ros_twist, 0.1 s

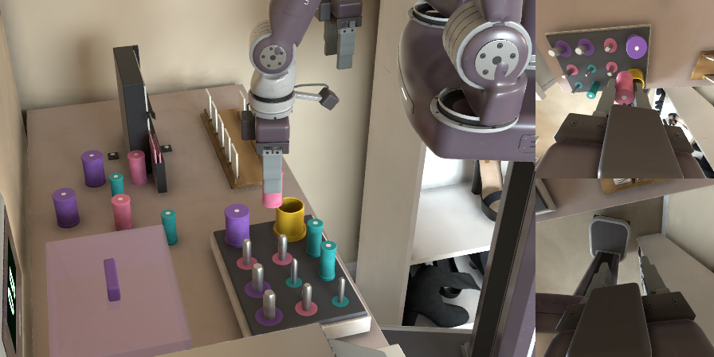R 258 -114 1021, -1 0 -100, 34 -94 0, 56. L 365 219 958, 0 0 -100, 9 -100 0, 33. Base. Camera 311 1203 1616, 5 -83 -56, -100 -6 0

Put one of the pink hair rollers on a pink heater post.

right_twist: {linear: {x: -0.003, y: 0.002, z: 0.001}, angular: {x: 0.00, y: 0.00, z: 0.00}}
right_gripper: {position: 0.056}
left_twist: {linear: {x: -0.053, y: 0.092, z: -0.053}, angular: {x: 0.01, y: -0.01, z: 0.32}}
left_gripper: {position: 0.023}
cmd_vel: {linear: {x: 0.000, y: 0.000}, angular: {z: 0.00}}
